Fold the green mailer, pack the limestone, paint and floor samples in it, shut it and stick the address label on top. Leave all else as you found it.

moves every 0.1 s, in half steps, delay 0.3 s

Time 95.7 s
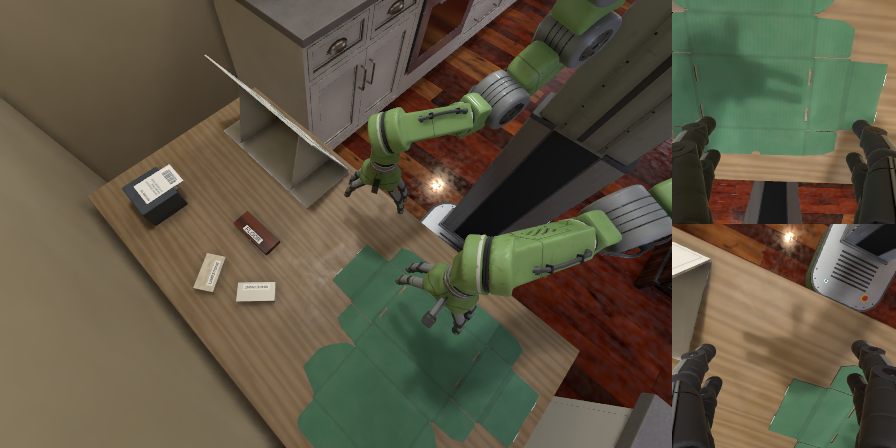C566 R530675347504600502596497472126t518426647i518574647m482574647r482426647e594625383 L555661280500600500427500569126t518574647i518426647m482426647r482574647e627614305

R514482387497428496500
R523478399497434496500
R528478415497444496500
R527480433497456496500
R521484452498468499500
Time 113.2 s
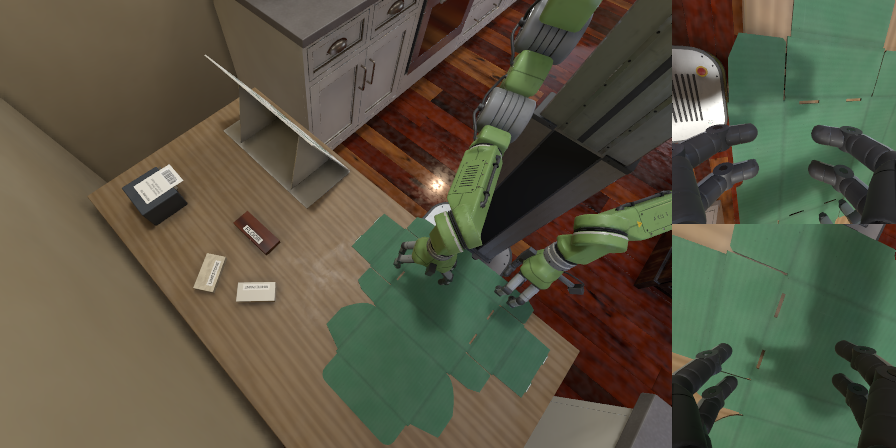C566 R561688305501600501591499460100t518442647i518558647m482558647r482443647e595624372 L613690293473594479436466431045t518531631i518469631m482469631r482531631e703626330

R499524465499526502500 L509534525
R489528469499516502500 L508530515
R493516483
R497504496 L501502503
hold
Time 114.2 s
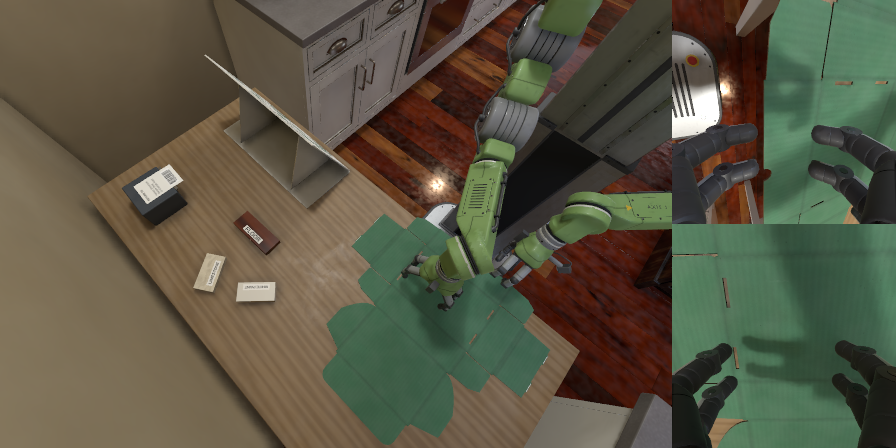C566 R564693294499600500572501431100t518442647i518558647m482558647r482443647e594623365 L615697305466591474439458432045t518531631i518469631m482469631r482531631e712625321

hold
R497518501 L498520499
R496538498 L495542497
R498540499 L494544494
R498530499 L491536491
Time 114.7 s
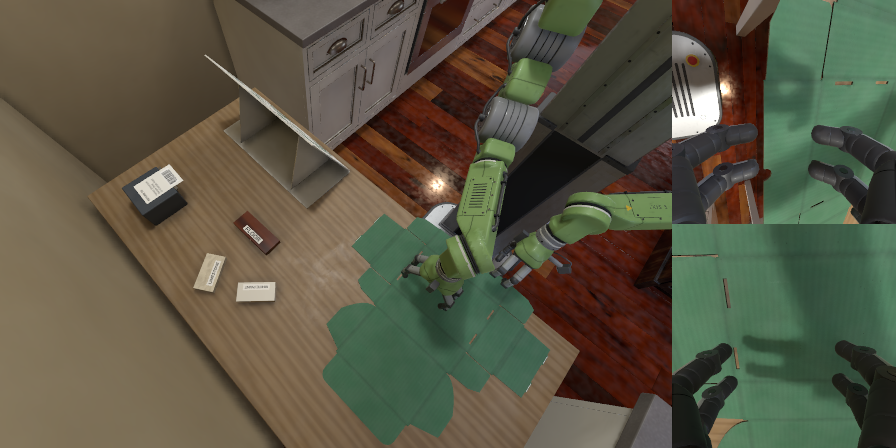C566 R564692294499600500572501431100t518442647i518558647m482558647r482443647e594623365 L615697305466591474439458432045t518531631i518469631m482469631r482531631e711625321

R499524502 L489522487
R501518503 L485508485
R503514504 L490500493
L496500498
hold
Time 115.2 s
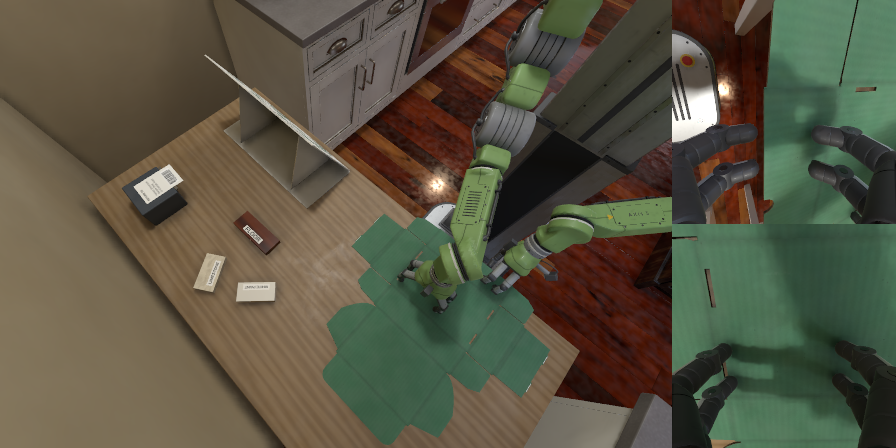C566 R563701294499600500573501431100t518442647i518558647m482558647r482443647e593625363 L613707302466591474439458432045t518531631i518469631m482469631r482531631e707628323

hold
Ri500501500
hold
Rm500501500 L498500499
L497500496
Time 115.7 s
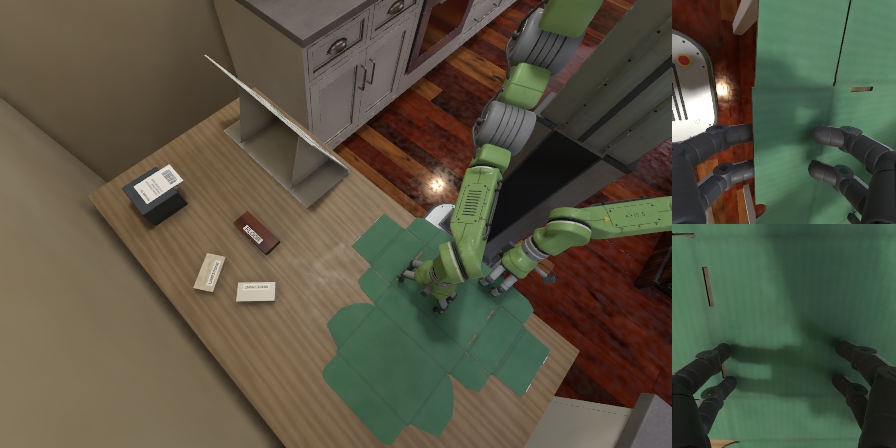C566 R563701293499600499573500431100t518442647i518557646m482557647r482442646e593625364 L611707301466591474439458432045t518531631i518469631m482469631r482531631e706628324

hold
Ri500502501m500502500
Rr500499500
hold
L498492499t500497500i500506500m500506500r500494500
R502514505m500499500 L497478496502500496500t500491500i500511500m500511500r500488500
L493466492507500492500t500488500i500512500m500512500r500488500
R502514505504500502500 L486462488513500489500t500489500i500512500r500487499
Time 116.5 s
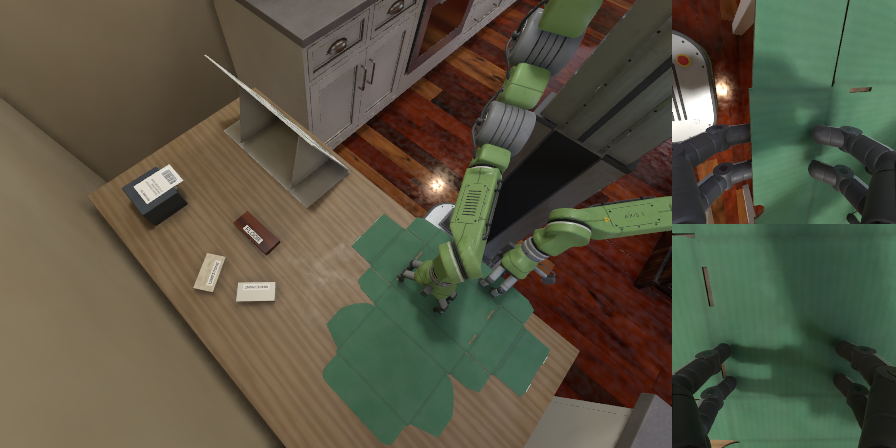C566 R563701293500600499573500431099t518442647i518557647m482559647r482442646e593625363 L611707301466591474439458432045t518531631i518469631m482469631r482531631e706629324

R502514508504498502500 L477462483518502484500t500493500i500498499m500499498r500494499
R504516509 L473466478520502479500t500495500m500498498r500495500
R506516510504496502500r500501500 L471474478524502477500t500506499i500507497m500507497r500498499
R505516512 L475484479527502476500t500501497i500520492m500520492r500489494
R505514512504496502500 L477490480526502478500t500493493i500530485m500530485r500481487
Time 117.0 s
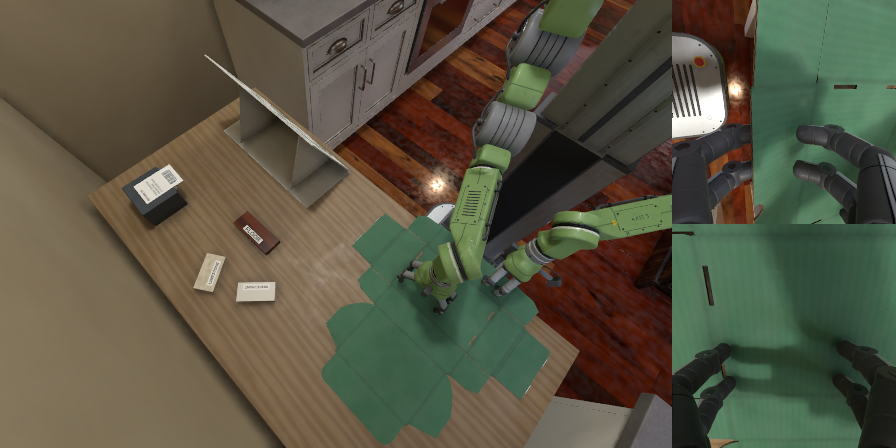C566 R563701293500600499573500431101t519442647i518559647m482558647r482441646e592625363 L610700299474595482436469430022t518517631i518478632m482475633r482516631e700629327

R505514512502496501500i500498500 L479492484528502479500t500486491i500530480m500530481r500478483
R505514512502496501500i500496500 L483492486527504483500t500490494i500519487m500520488r500486490
R505514512504496502500i500496501 L487494491527504488500t500497499i500516490m500516490r500484491
Ri500495501r500502501 L492496493521502491500t500501502i500511494m500511494r500488495
Rr500501500 L496498498512502495500t500503503i500508496m500508495r500491496
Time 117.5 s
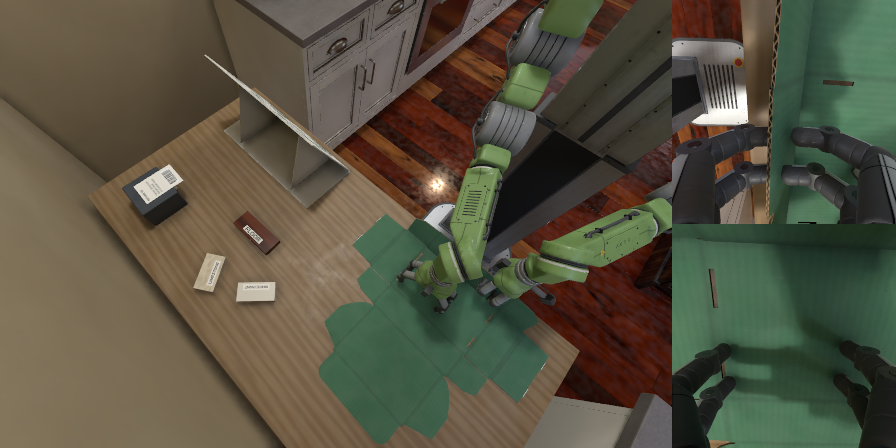C566 R563701294500600499574500433104t518442647i518562646m482559646r482441646e593625364 L606697295492600503431497427006t518513626i518491626m482488626r482506624e679630323

Rt500500499i500494501m500498500 Lt500505504i500505498m500505497r500493497
Ri500493501r500501500 L499500502t500503506i500494506m500496505r500506506
Rm500498501 Li500492507m500495505r500507507
Ri500492502m500498501 Li500492506r500509506
Rt500500501r500502501 Lm500499502r500503502
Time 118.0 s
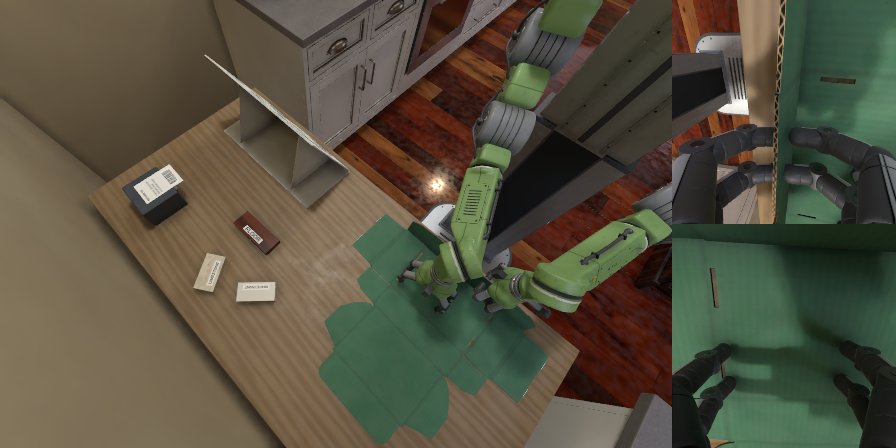C566 R563701294499600499575500434103t518442647i518561646m482559646r482441646e593625364 L604696293500598520431515429003t518512626i518493625m482490627r482508626e670629318

Ri500491502 Lm500502500r500500499
Rm500498501 Li500502499
Ri500490502 Li500503498m500505498r500499499
Lt500497500i500505498r500496500
Ri500490502m500498501 Lt500495499i500503498m500504497r500495499
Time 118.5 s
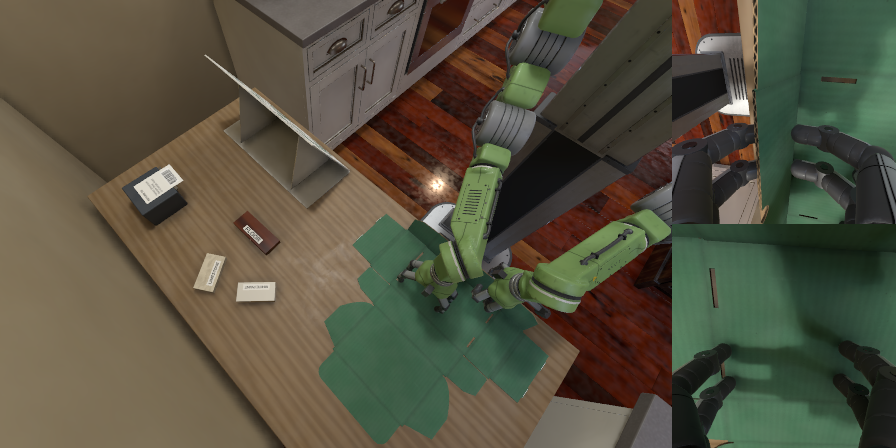C566 R563701294499600499575500434103t518442646i518561646m482558646r482441646e593625364 L604696293501598521430515430014t518513631i518484633m482482633r482514632e670629318

Ri500489502r500503501 L499498502t500496500i500502499r500495500
Ri500489501 L501498503t500497500r500495500
Ri500489501 L501498503t500497500i500501499r500495500
Ri500489501 Lt500497500r500496500
L499498502t500497500
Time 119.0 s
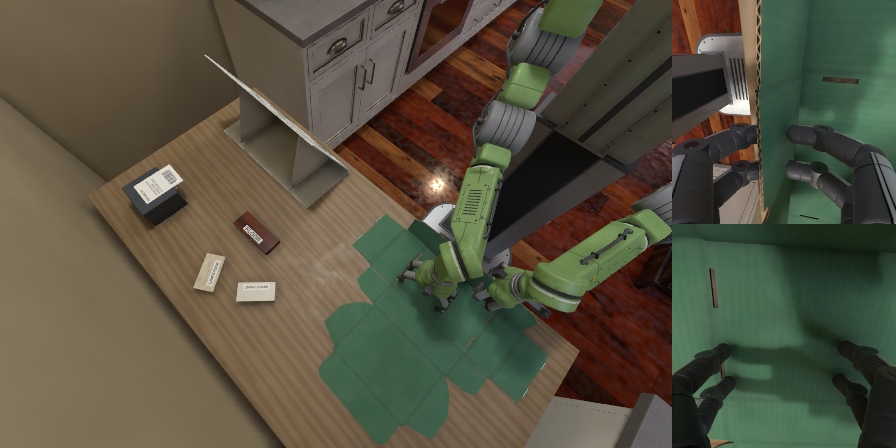C566 R563701294499600499575500434102t518442647i518560647m482558647r482441647e593625364 L604696294501598521430515430007t518509631i518486632m482484632r482509631e670629318

Rm500498500r500504501 Lt500497497i500509495m500510494r500493495
Lt500491492i500520488m500521487r500484488
Lt500485486i500527479m500529478r500478480
Lt500484487i500526480r500477481
Rm500498500 Li500525481m500526480r500477480
